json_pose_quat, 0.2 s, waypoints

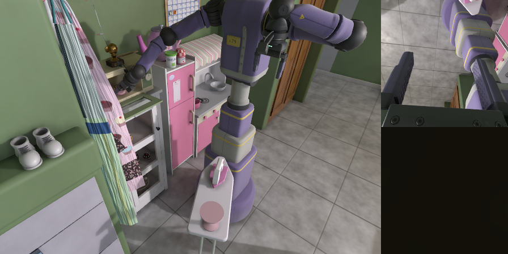R 419 -448 924, 19 -72 -67, -97 -26 0, 54. L 273 221 1167, 0 0 -100, 0 -100 0, 68. Camera 933 477 1445, -60 -53 -60, -66 75 1
{"right": {"position": [0.419, -0.448, 0.924], "rotation": [0.248, 0.724, -0.557, 0.323], "gripper": 0.054}, "left": {"position": [0.273, 0.221, 1.167], "rotation": [0.001, -1.000, 0.000, 0.001], "gripper": 0.068}}

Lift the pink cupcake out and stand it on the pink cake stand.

{"right": {"position": [0.411, -0.422, 0.923], "rotation": [0.248, 0.724, -0.557, 0.324], "gripper": 0.049}, "left": {"position": [0.273, 0.220, 1.167]}}
